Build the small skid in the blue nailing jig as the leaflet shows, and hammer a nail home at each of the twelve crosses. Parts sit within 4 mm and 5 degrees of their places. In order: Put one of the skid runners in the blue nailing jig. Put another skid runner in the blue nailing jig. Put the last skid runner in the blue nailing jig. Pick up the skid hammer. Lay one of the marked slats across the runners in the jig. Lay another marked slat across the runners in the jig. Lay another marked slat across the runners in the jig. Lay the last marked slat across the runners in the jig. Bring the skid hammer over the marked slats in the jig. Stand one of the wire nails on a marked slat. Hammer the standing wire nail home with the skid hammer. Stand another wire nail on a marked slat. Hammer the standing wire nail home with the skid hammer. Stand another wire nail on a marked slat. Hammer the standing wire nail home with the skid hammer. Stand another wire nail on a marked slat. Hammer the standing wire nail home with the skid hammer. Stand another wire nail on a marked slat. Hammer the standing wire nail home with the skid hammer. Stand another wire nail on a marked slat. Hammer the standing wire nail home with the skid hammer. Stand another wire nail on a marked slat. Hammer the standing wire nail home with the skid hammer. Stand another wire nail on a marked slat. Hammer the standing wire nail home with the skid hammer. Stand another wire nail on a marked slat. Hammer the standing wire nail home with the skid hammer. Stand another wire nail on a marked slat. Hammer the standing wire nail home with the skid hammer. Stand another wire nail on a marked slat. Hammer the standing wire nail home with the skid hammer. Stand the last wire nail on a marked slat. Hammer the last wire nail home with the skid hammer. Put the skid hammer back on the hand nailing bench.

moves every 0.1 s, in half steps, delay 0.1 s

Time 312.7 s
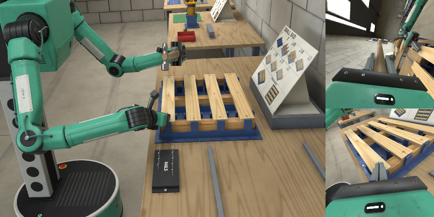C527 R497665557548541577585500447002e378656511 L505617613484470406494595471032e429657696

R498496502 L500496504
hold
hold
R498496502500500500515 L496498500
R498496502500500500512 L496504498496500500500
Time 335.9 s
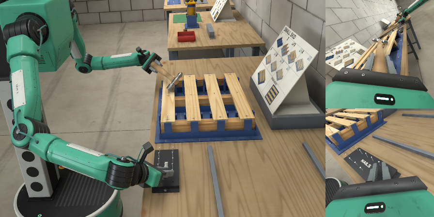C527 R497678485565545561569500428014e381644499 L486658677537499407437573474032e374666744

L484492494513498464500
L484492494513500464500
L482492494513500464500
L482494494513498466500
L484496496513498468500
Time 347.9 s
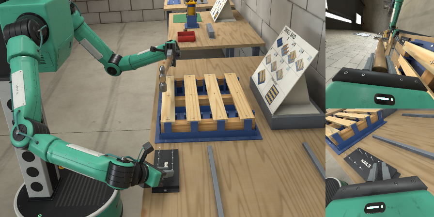C527 R497678485565545561569500428014e381644499 L499628619493494400498600494032e425659708

L459524597496480500500
L459524597498480500500
L459524597496480500500
L459522597496480500500
L459524595496482500500
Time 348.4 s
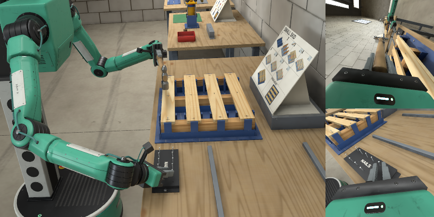C527 R497678485565545561569500428014e381644499 L489636645514497401499600496032e401668727

L459524597496480498500
L461524597496480498500
L461526595498480498500
L462530591498480498500
L470540575496484498500
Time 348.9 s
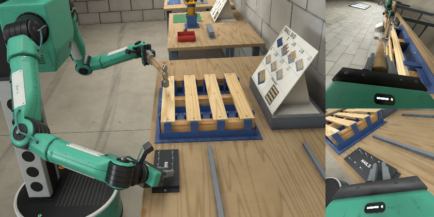C527 R497678485565545561569500428014e381644499 L478644671533500406499600500032e375668741

L477550551494490498500
L489552526
L498546510494498500500
L504526504490498508500
L506512504488500518500
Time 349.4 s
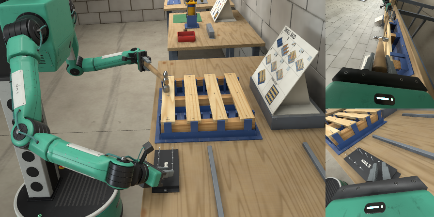C527 R497678485565545561569500428014e381644499 L475656681540498408498600497032e361668740

L510502504489502526500
L512500506489502532500
L514500506489500532500
L512500506489500532500
L512502508487500534500
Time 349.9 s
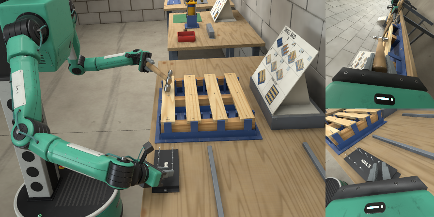C527 R497678485565545561569500428014e381644499 L478657682540498408472595486032e364668742

L514502508487502534500
L514504508487502534500
L514506508487500534500
L512506508485500536500
L512506506485500536500
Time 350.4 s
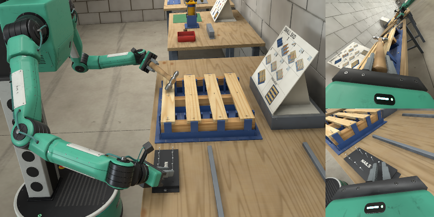C527 R497678485565545561569500428014e381644499 L482659684539499408443578475032e368665746

L512508506485500534500
L512510506487502534500
L512510506487502534500
L510512506485500534500
L508510506487500534500
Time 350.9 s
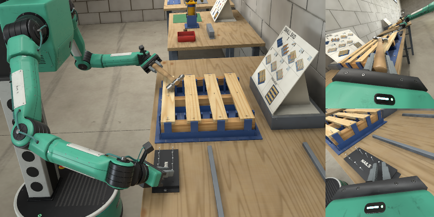C527 R497678485565545561569500428014e381644499 L486662685538500408420550466032e373663749

L508510506487500534500
L506512506487500534500
L506514504487500532500
L504514504485500534500
L504514504485500534500
